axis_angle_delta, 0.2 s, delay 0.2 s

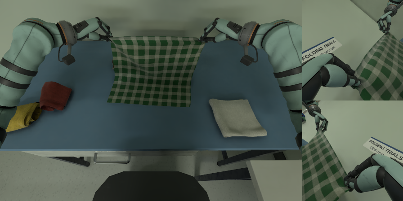R 596 -180 998, 39 48 -78, 49 61 62, 0, tips 14 39 103, 18 44 106, 4 33 102. L 596 142 1000, 39 -48 -78, -49 61 -62, 0, tips 14 -38 105, 19 -44 106, 3 -38 105. Base. Head 0 48. Camera 166 0 1298, 52 0 -86, 0 -100 0

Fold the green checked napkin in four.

right position: 1.6 0.0 -1.6; rotation: -0.63 0.10 -0.77 1.0; thumb: 0.3 2.8 -1.7; index: -0.3 -2.4 -1.2; middle: 0.1 -0.5 -0.4
left position: 1.5 0.0 -1.7; rotation: 0.31 -0.03 0.95 0.6; thumb: 0.4 -3.4 -1.9; index: -0.5 2.5 -1.3; middle: 0.2 1.1 -0.6
base: 0.0 0.0 0.0
